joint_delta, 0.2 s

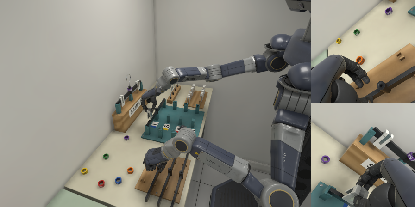R joints -9 73 -60 49 29 -76 51, 654 70 150, 0 0 -100, 100 0 0, 13, tips 16 33 124, 24 61 126, 7 61 125, -10 42 56, -22 42 51. L joints 76 46 -75 96 41 -68 8, 510 354 63, 0 -1 -100, -100 0 0, 22, tips 15 -28 124, 24 -65 125, 6 -65 125, -10 -40 66, -21 -40 59. Torso joints 591. Base. Camera 309 826 698, 32 -79 -52, -93 -36 -3

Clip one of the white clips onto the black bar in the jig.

R503484492509485516509488t502519493i499490497m499491496r500500500l501499501 L500500500500500500501501t500500500i500499500m500500500r500500500l499500500 B500500500
